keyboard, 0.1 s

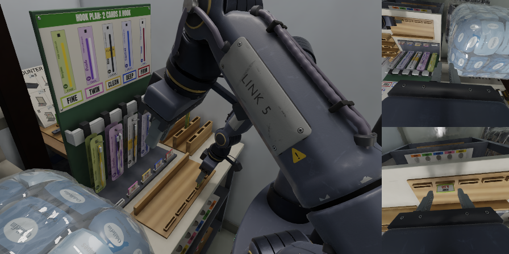R 98 651 680, -26 95 15, -50 0 -87, 61. L -40 236 334, -35 92 20, -50 0 -86, 17. Base. Camera 721, 4 54 84, 100 -8 0

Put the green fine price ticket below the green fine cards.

R> a2 f7 w1
